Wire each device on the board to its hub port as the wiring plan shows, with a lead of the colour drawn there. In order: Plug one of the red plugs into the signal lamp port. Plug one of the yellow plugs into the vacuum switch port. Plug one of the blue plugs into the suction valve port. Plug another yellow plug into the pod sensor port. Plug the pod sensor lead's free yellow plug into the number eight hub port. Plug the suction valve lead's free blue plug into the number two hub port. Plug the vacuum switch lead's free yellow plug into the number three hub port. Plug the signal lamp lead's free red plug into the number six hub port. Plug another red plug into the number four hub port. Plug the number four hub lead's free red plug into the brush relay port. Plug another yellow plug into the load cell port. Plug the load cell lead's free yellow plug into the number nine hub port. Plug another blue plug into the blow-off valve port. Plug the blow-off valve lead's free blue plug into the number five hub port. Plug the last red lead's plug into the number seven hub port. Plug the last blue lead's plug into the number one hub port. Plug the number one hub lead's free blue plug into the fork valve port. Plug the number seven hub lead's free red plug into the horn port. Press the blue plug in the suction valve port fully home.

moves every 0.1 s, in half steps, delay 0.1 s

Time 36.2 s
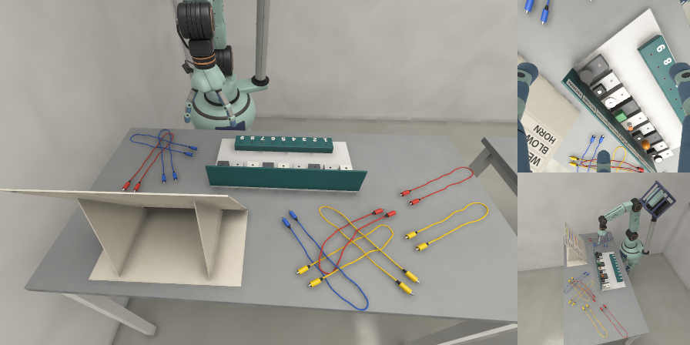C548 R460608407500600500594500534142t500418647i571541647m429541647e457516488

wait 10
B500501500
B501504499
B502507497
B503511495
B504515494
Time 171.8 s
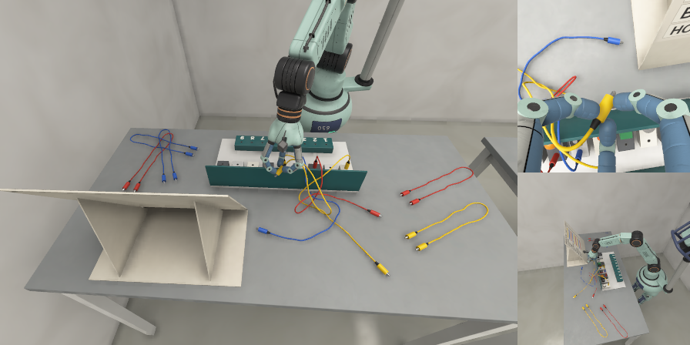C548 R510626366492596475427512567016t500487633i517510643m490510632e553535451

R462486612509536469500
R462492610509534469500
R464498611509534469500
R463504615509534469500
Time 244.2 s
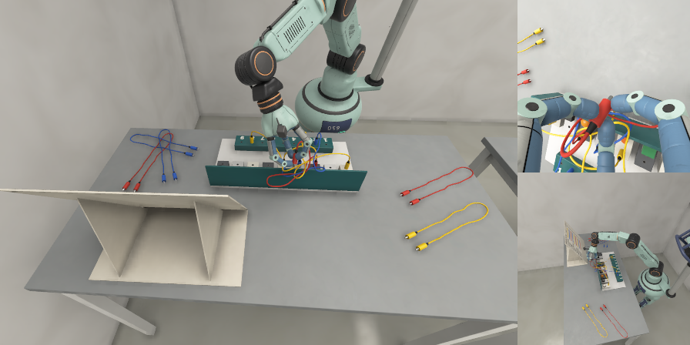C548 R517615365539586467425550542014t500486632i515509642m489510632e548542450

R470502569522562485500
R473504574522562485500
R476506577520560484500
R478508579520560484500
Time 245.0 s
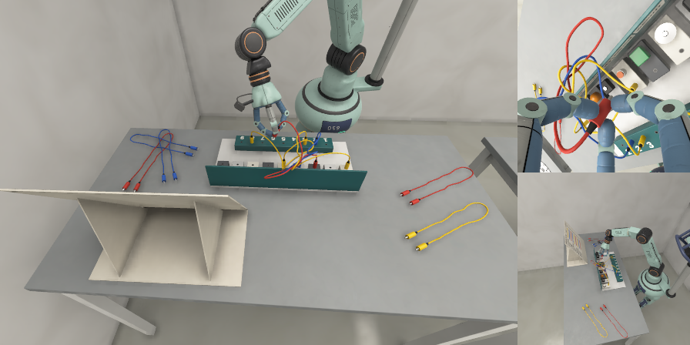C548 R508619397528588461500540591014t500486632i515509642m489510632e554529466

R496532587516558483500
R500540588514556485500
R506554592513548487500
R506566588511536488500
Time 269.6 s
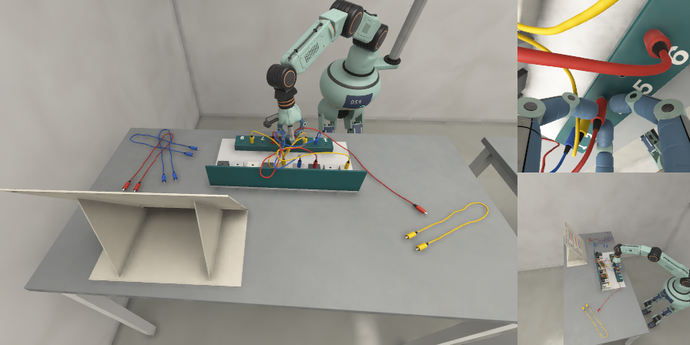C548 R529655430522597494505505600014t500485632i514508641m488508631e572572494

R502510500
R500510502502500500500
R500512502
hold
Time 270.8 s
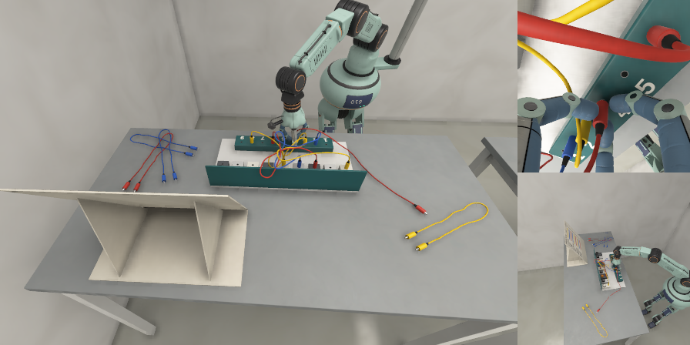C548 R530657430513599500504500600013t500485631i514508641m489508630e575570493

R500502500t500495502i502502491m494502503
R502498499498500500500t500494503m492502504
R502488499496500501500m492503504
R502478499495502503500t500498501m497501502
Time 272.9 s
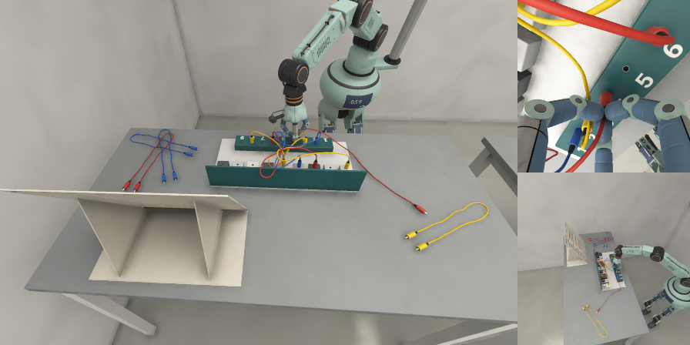C548 R530653429510599493505506600004t500491632i508505632m491505633e578564495

R500518500t500510493i487492490m514492489
Rt500510494m514492490
hold
hold
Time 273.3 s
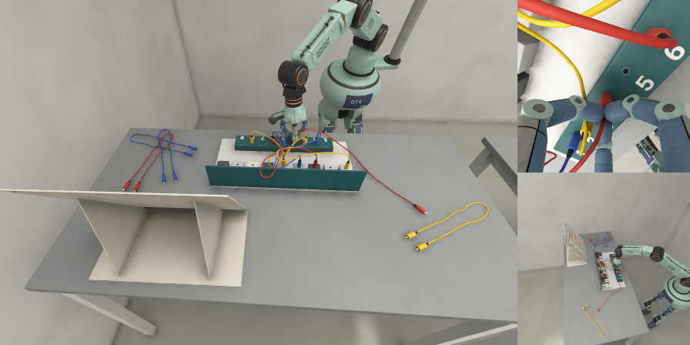C548 R529654429510599493505506600003t500491632i508505632m491505632e577565495

R500502500t500507496i490494493m511494493
R500496500t500493505i503502503m497502503
R500486500t500477510i521512510m480512510
R500476500t500474510i527516511m473516511
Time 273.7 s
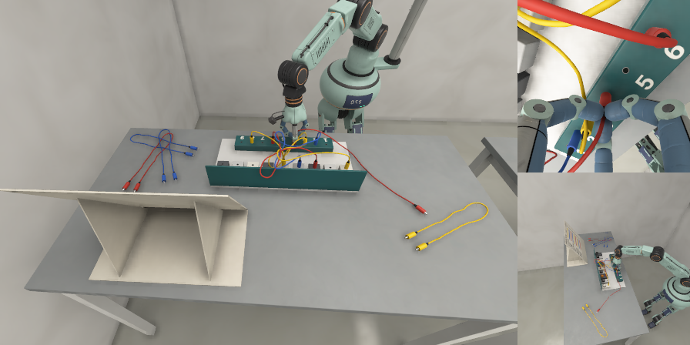C548 R530653429511599494505506600007t500488635i509506634m490506634e577564495

R498460501t500476505i523513507m477513507
R496442501
R495428503t500494500
R495428503m499501500
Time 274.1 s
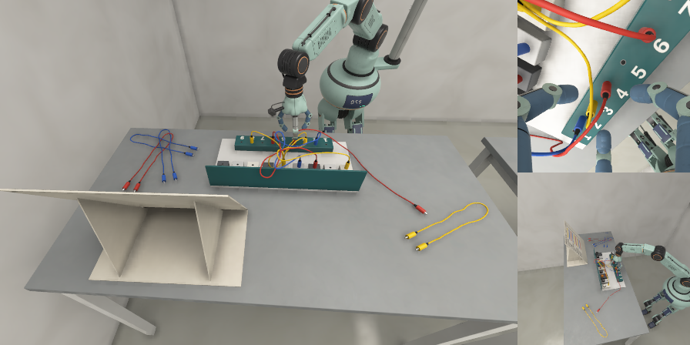C548 R529643429511599493505506600064t500461643i535520643m465520644e578561496

R498452501t500498500
Rt500499501
hold
hold
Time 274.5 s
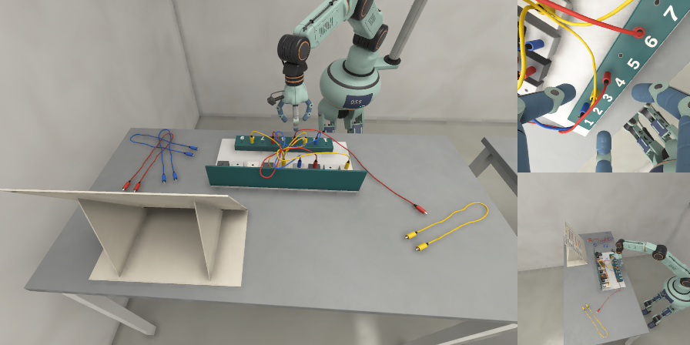C548 R528635430511599493505506600066t500459643i536521643m464521643e579559498

hold
hold
R500482500
R500460500
R500442500
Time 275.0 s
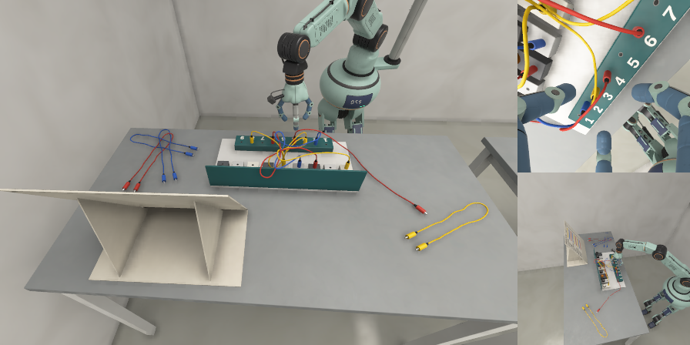C548 R528631430511599494505506600066t500459644i536521643m464521643e579558498

R500432500
R500426500
R500430502
R500442502
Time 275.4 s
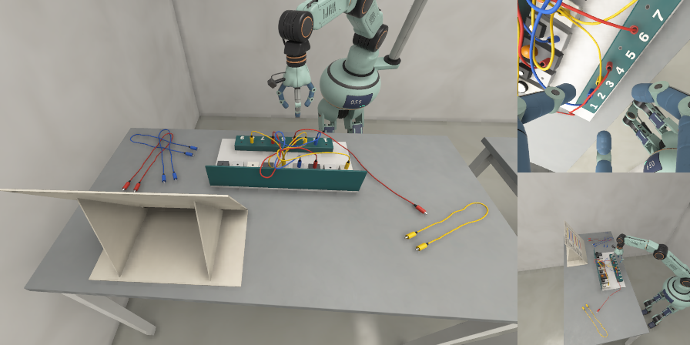C548 R529618430510599493505506600066t500459644i536521643m464521643e579557499

R500460500
R500478498
R500494500
hold
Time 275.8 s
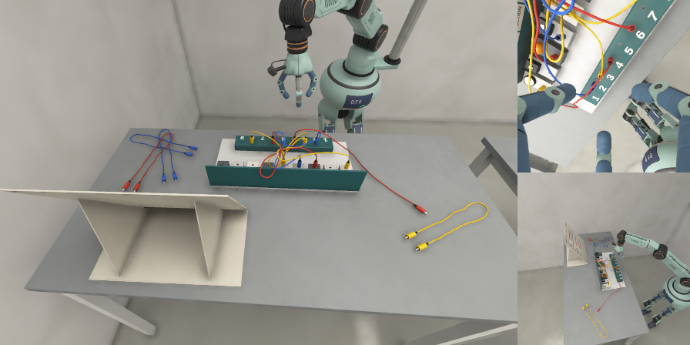C548 R528610430511599494505506600066t500459644i536521643m464521643e578558499

hold
B501499501
B506496508
B514490521
B524483536
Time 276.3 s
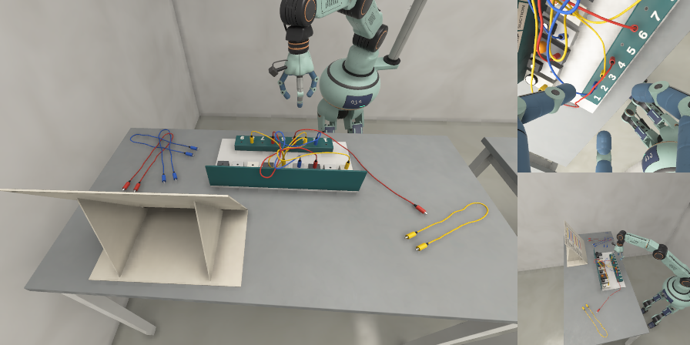C548 R531610425511599493502506600066t500459644i536521643m464521643e578558495

B533477549
B540473558
B545471565
B546470568
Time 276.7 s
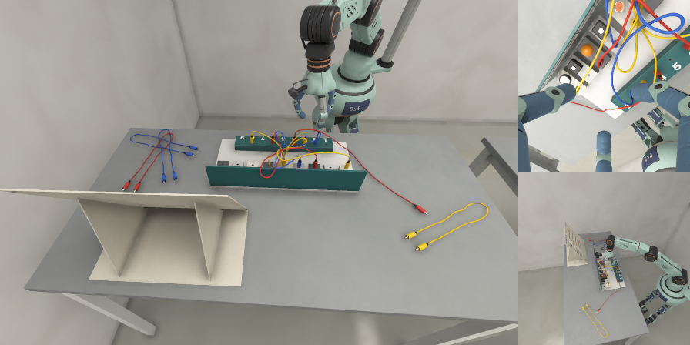C548 R544610392512599496485506599066t500459644i536521643m464521643e580558469

B545470568
B543472564
B537476555
B529480543
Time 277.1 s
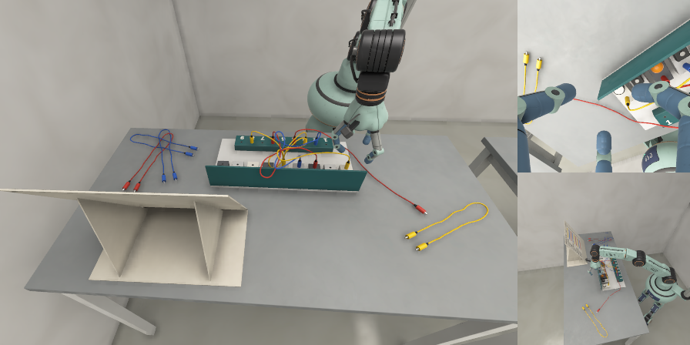C548 R564611362512599498469506595066t500459644i536521643m464521643e585558448

B521486531
B510493516
hold
hold
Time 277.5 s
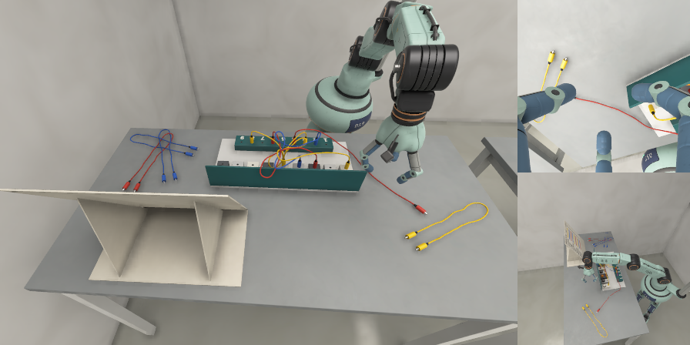C548 R576611349512599499461505592066t500459644i536521643m464521643e591558434

hold
hold
hold
hold
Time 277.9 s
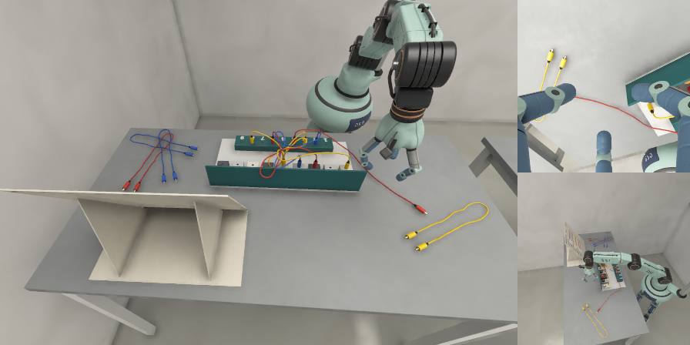C548 R575610350512599499461506592066t500459644i536521643m464521643e590558434

hold
hold
R500500500500498500500t500501499i499499499m501499499
R504492501495488503500t500506495i489494490m510494489
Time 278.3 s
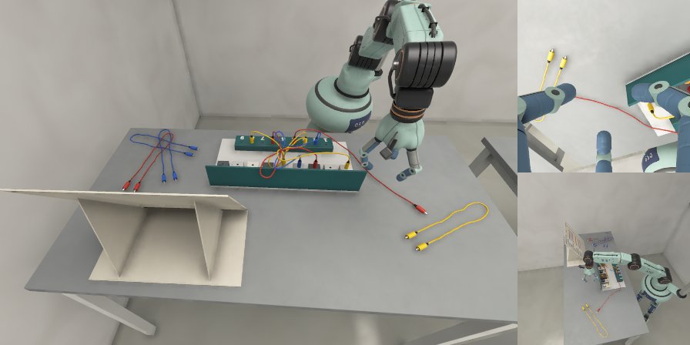C548 R575610350512599499461506592066t500459644i536521643m464521643e590558434

R509486504490478506500t500511490
R517486508488466507500t500511491i491495492m509495492
R522492509486456509500t500507494i493496497m508495497
R528500511481450512500m505497499
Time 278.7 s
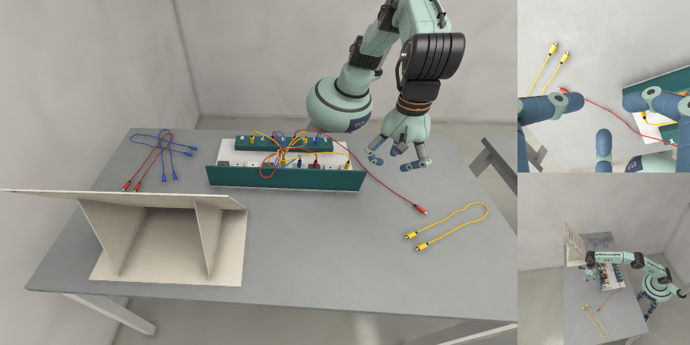C548 R578608351508599493440511579039t500472634i523514633m477514633e595549440

R534506512478446513500t500503499i495497500m505497500
R538512515478444513500t500505500i497498500
R538518515479444512500t500500499i496497499m504498499
R540522515479444512500t500503497i491494495m509494495
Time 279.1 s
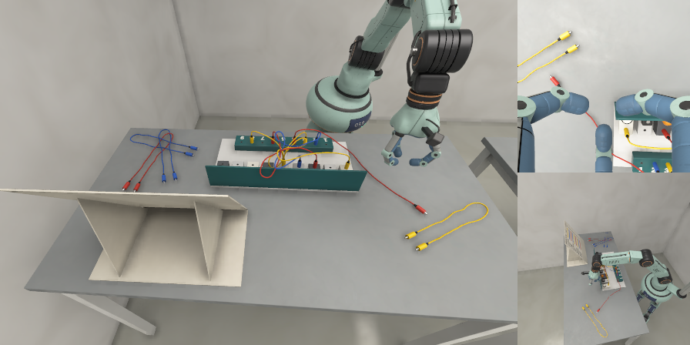C548 R585610354505598481415514550029t500476633i519511633m481511633e600540448

R538526515481446512500t500501499i498499499m502499499
R538530515481448512500t500507498i494497496m506497496
R540534515479446512500t500502502i505503503m495503503
R538534515481448512500
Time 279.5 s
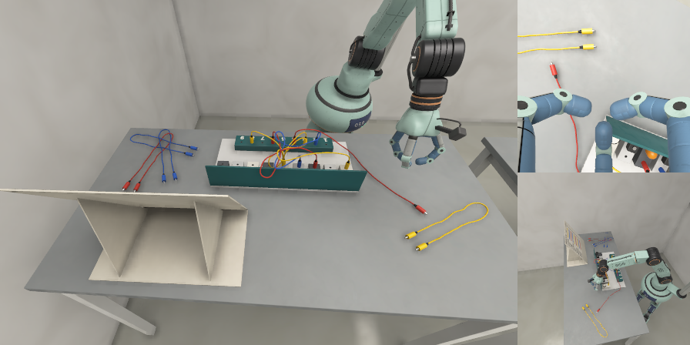C548 R594617357507594467401510505018t500480631i513508630m487508630e606531458

R536536514481450512500i505503503
R534540512483452510500m498501501
R534540512483452510500
R532542512484454509500
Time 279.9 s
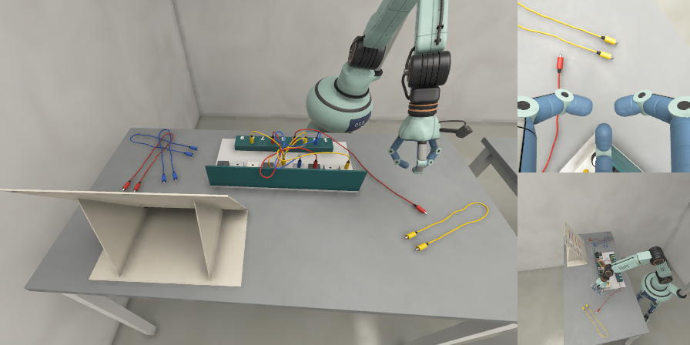C548 R601624359512590459404501473026t500479633i518510633m482511633e608529461

R530542511484458509500
R530544511486458509500
R529542509486460509500
R527542508486462509500
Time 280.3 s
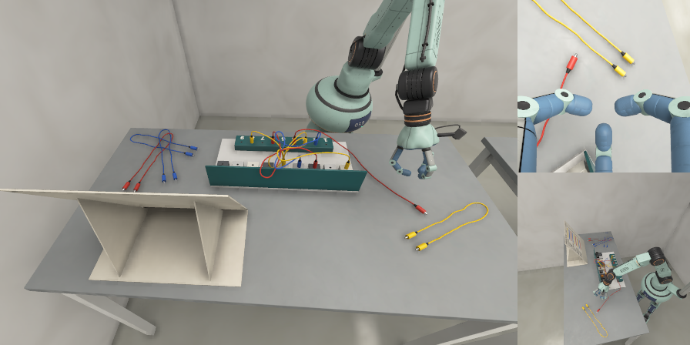C548 R608633361520586454418490444026t500478633i518511633m482511633e609530461

R527544508486462509500
R525548508486462507500
R523550505486464507500
R522550503488466507500
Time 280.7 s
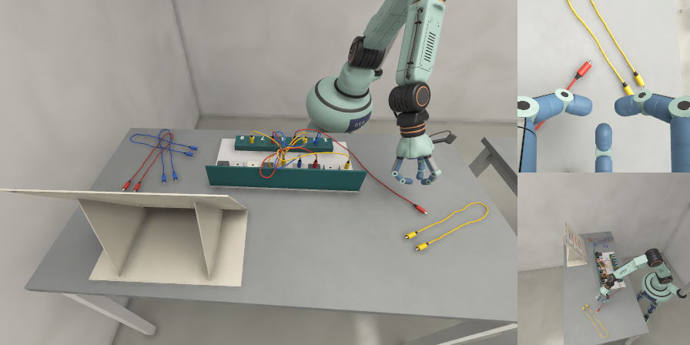C548 R614643363529583451436478426026t500478633i518511633m482511633e609532457

R522550503490470506500
R518550500493480504500
R513544499495490503500
R506526499
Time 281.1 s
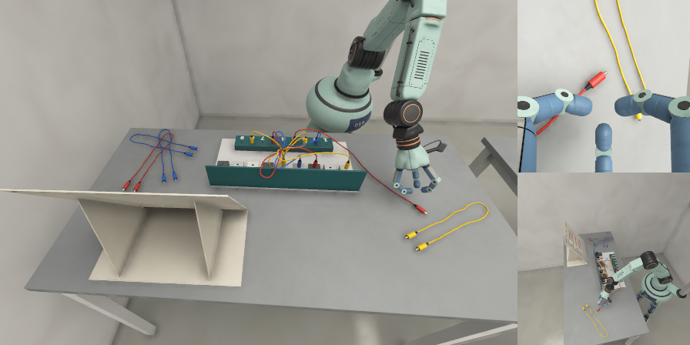C548 R619655363534581451452470417026t500478633i518511633m482511633e608539449

R502510500500498500500
hold
hold
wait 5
R523524481498504500500
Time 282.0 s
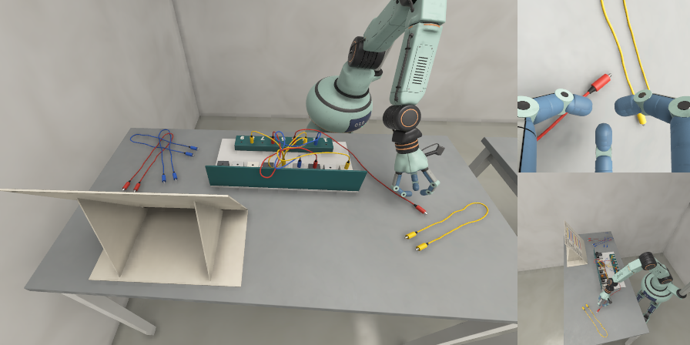C548 R619656363534581452453470417026t500478633i518511633m482511633e608539448

R543546463498506500500
R539552466500504500500
R519542480
R506532491
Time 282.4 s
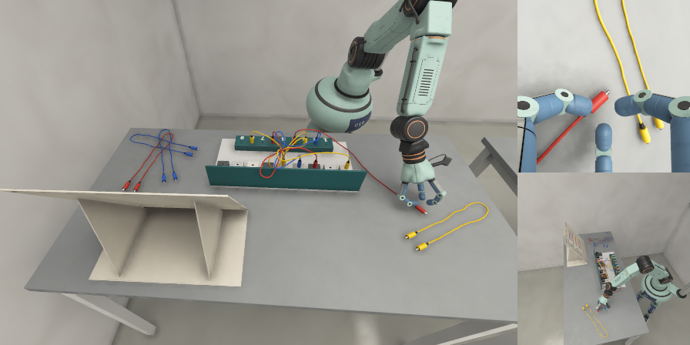C548 R626665357533580451451470418026t500478633i518511633m482511633e611547441

R503522497
R500516498
R500514498
hold
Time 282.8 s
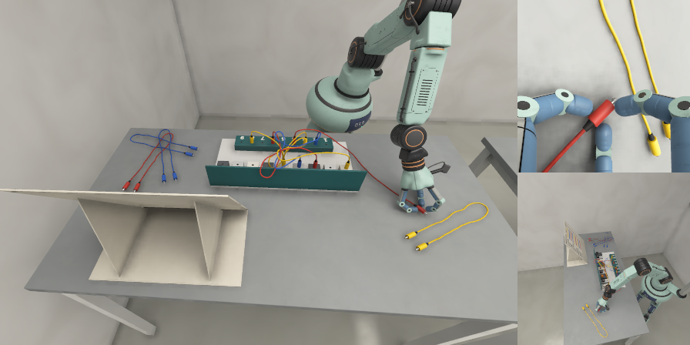C548 R626668356533580450450470418026t500479632i518511633m482511633e611549439

hold
hold
Rt500505501i496497500m504497500
hold
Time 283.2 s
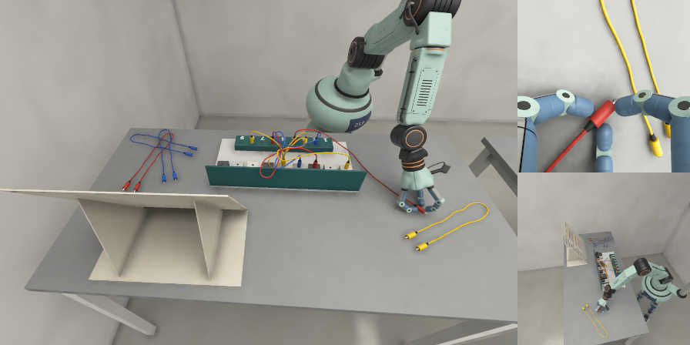C548 R626669356533580451450471418025t500480632i518511633m482511633e611549439

R499510498i495497500m504497500
Rt500503501i495498500m504497500
Rt500503501i495498500m504497500
Rt500498501i498499500m499499500
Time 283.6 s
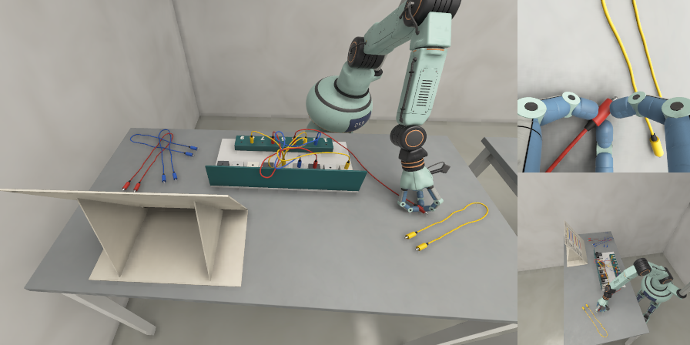C548 R626669357533580451450471418015t500485632i513507633m487509633e611549439

Rt500501498i496498497m503497497
Rt500502497i495497496m504497496
Rt500503498
R500504498i497498498
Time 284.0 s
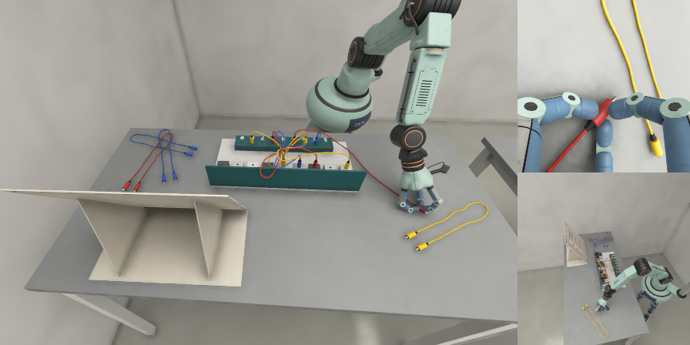C548 R626669356533580450450470418013t500485632i512507632m487508632e611549439

R500498498m505496497
R500486498t500504498i498498500m506495496
R500472498t500505497i497498499
R500460500i498499500
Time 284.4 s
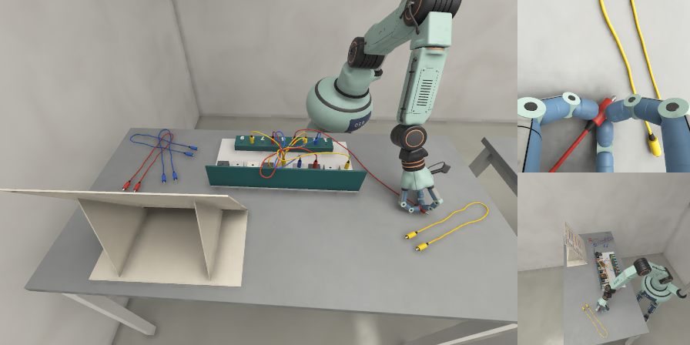C548 R626667356533580450450470418011t500485632i510505630m488508632e611547440

R500452500
R500462500i499500501m505494496
R498482500
hold
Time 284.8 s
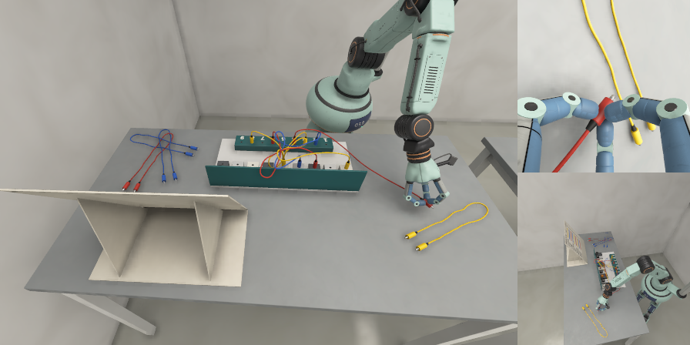C548 R626659356533580450450470419010t500485632i509505630m488508632e612543444

hold
hold
Ri505503504m505493495
Ri502501502
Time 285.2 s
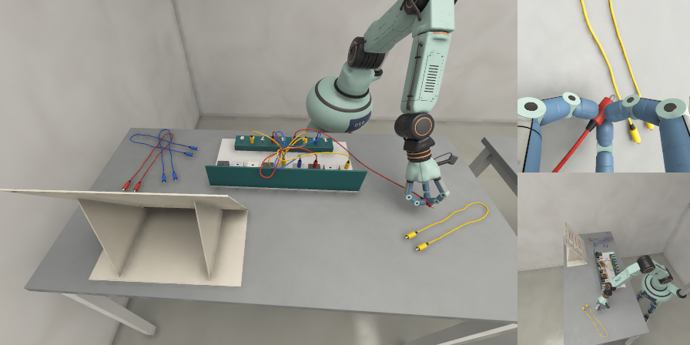C548 R626659356533580450451470418011t500485632i509505631m488508633e611543444

Ri500501502
Ri497499500
hold
Ri497499500
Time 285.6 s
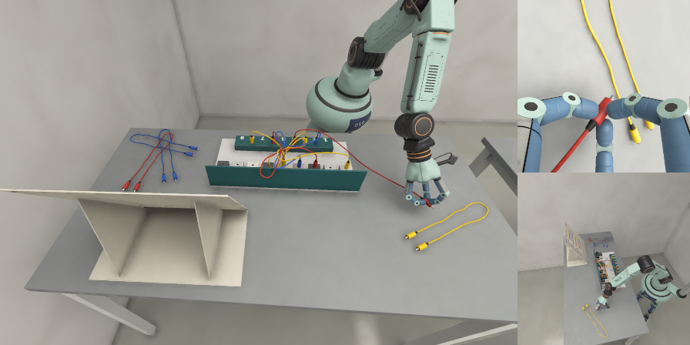C548 R626659356533580450450470419012t500485632i511506634m488508632e611543444

hold
hold
hold
hold
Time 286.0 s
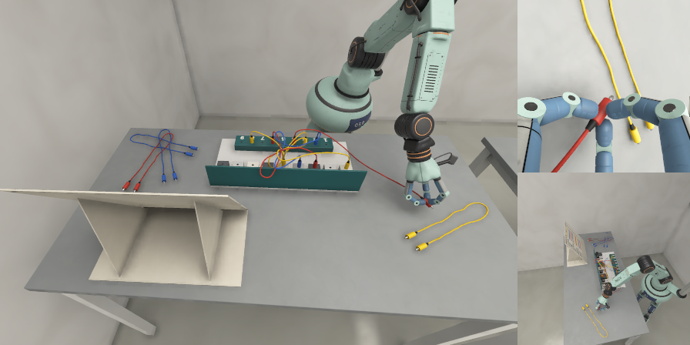C548 R626659356533580450450470419011t500485632i510506634m488508633e611543444

hold
hold
R492478492i502500503
R481456485i501500503
R456442488
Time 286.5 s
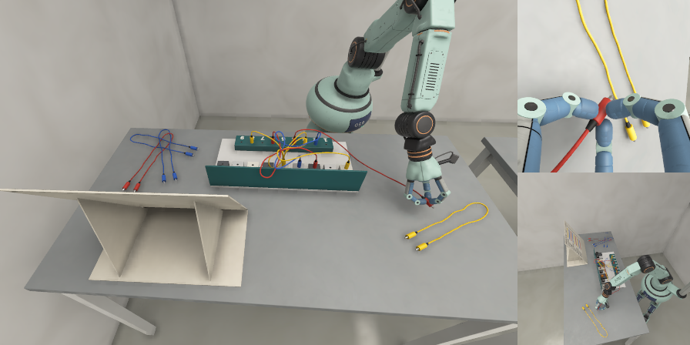C548 R625655355533580450451470419012t500485632i510506636m488508633e611543444

R434436493500502498500i501500503
R416436499505510495500i501500503
R404438507508518492500i502501503
R399444512513528489500
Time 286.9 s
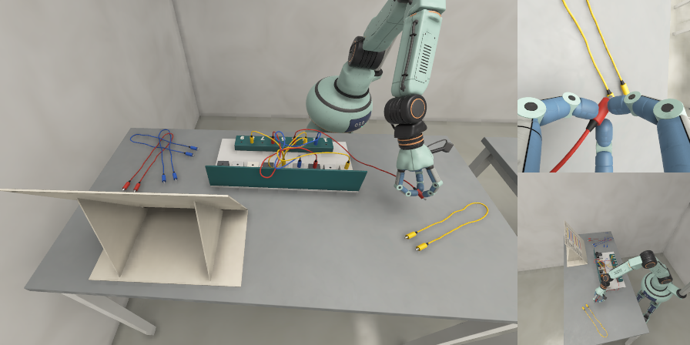C548 R610642354533580450446473420013t500485632i513506639m488508633e606538450

R402452516518536486500
R403458519518540484500
R407464522518542484500i502502502
R404464523521544482500i503504503
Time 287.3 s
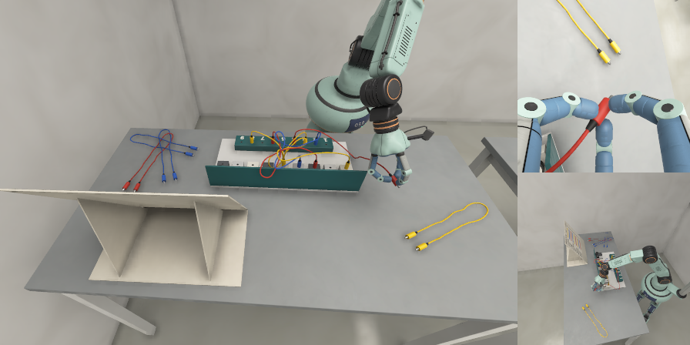C548 R586631358528583452421492439014t500485632i514507641m488508632e597534456

R408468526521544482500i504504503
R405472527521546480500i504503502
R409476528521546480500i501500500
R409478530521546480500i498498499
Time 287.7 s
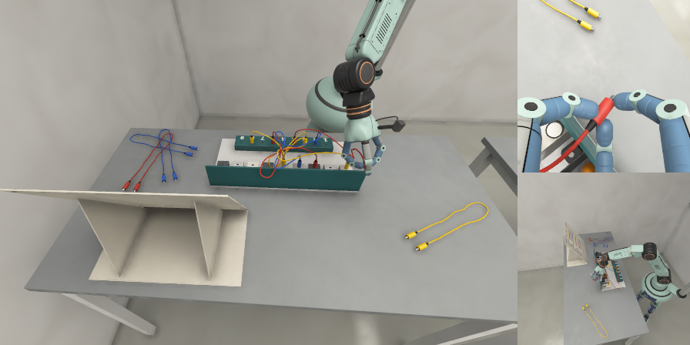C548 R568625363526586456407510464017t500485632i518511644m488508632e592533458

R411480531521546480500
R410484533521546480500
R410486533523548481500
R414488534523548481500i496497497
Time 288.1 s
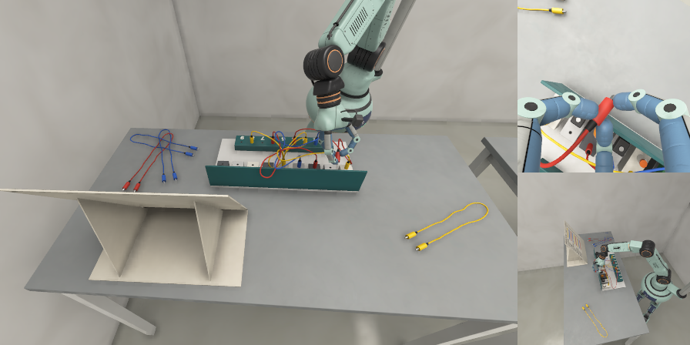C548 R548621371525589461404527501016t500485632i517510643m488508632e584535459

R416492536521548480500i495496496
R415496538521548480500i494495496
R415498538523548481500i494495496
R420502537523548481500
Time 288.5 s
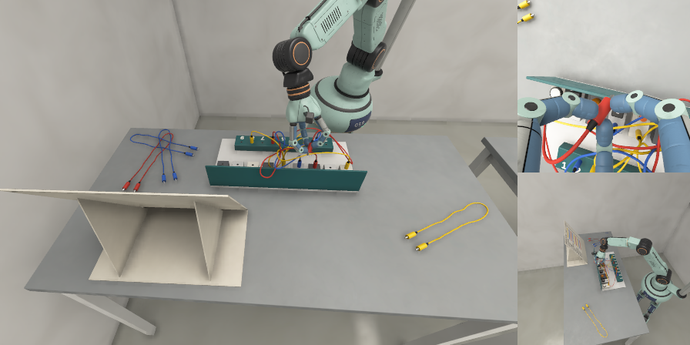C548 R530620379525591467416538539014t500485632i514508640m488508632e574539458

R421508539521548480500i497497499
R423512540521548478500
R423518542523550479500
R427526541523550479500
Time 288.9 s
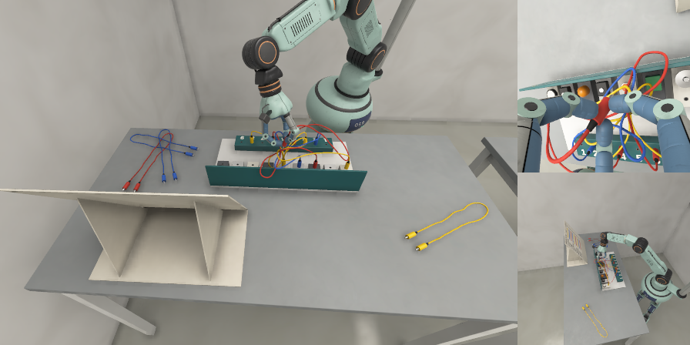C548 R513621387529592473443539572014t500485632i514507641m488508632e562546458

R433532540521548480500
R439542541521548480500
R445554541521548480500
R457566537521544482500
